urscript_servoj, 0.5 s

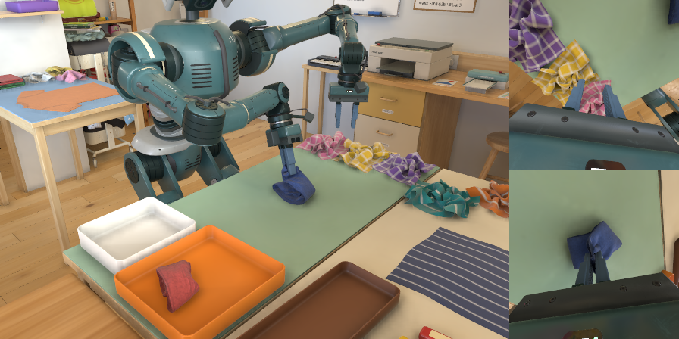R joints 77 8 -94 110 -124 101 28, 379 22 64, 37 -12 -92, 88 -26 39, 7. L joints 120 62 -123 119 99 -78 2, 388 273 136, 0 0 -100, -77 -64 0, 35. Torso joints 298. Base. Camera 1040 -816 565, -62 66 -42, 73 69 -1
servoj([1.3486, 0.1311, -1.6384, 1.9270, -2.1600, 1.7624, 0.4882]) # right
rq_move(239) # right
servoj([2.0947, 1.0796, -2.1533, 2.0838, 1.7321, -1.3610, 0.0337]) # left
rq_move(175) # left
set_torso([0.298])
set_base([0.000, 0.000, 0.0000])

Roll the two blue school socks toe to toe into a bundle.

servoj([1.3745, 0.0884, -1.7222, 1.9484, -2.1827, 1.7521, 0.6183]) # right
rq_move(240) # right
set_base([0.000, 0.000, 0.0002])
